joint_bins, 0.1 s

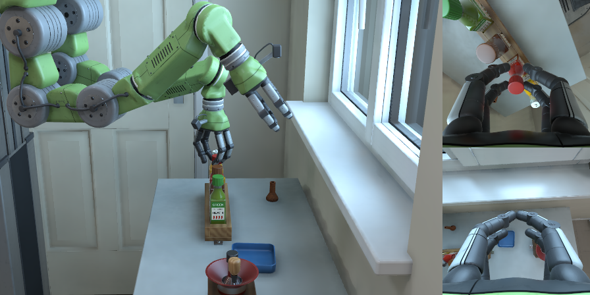R joints 14 -4 85 52 49 -119 120, 629 -300 397, 61 0 -79, 0 -100 0, 0, tips 18 -6 146, 18 7 145, -18 24 146, -18 -24 146. L joints -19 -17 80 45 52 -137 35, 479 58 173, 1 0 -100, -80 60 -1, 20, tips 19 18 146, 18 -18 147, -18 -20 147, -18 20 147. Torso joints 764. Base. Camera 504 -1448 719, 0 95 -32, 100 0 1

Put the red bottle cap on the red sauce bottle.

128 128 128 128 128 128 128 0 128 128 128 128 128 128 128 128 128 128 128 128 130 127 123 136 132 123 87 41 128 128 128 128 128 128 128 128 128 128 128 128 128 128 128 128
